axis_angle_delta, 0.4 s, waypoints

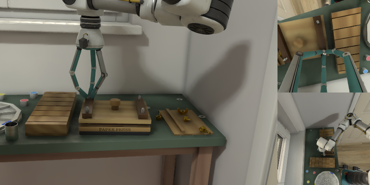R 462 -210 77, 0 1 -100, 54 84 1, 10, tips 0 -11 199, 10 6 200, -10 6 200. Base. Camera -451 -380 380, 95 2 -30, 4 -100 5

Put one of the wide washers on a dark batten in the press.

position: 0.0 0.0 -0.1; rotation: -0.66 -0.50 -0.56 0.6; gripper: 0.0; thumb: 0.0 0.0 -0.1; index: -0.2 -0.1 -0.1; middle: 0.2 -0.1 -0.1
base: 0.0 0.0 0.0
